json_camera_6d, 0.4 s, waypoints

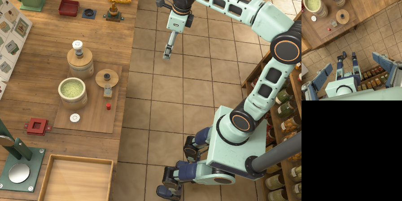R 81 -223 1015, -13 49 86, 28 -82 51, 138. Base. Camera 1147, 12 -49 -86
{"arm": {"position": [0.081, -0.223, 1.015], "rotation": [-0.952, -0.305, 0.036, 0.280, -0.815, 0.507], "gripper": 0.138}, "base": [0.000, 0.000, 0.000]}

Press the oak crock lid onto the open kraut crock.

{"arm": {"position": [0.080, -0.223, 1.016], "rotation": [-0.952, -0.303, 0.038, 0.280, -0.815, 0.507], "gripper": 0.138}, "base": [0.101, 0.000, 0.000]}
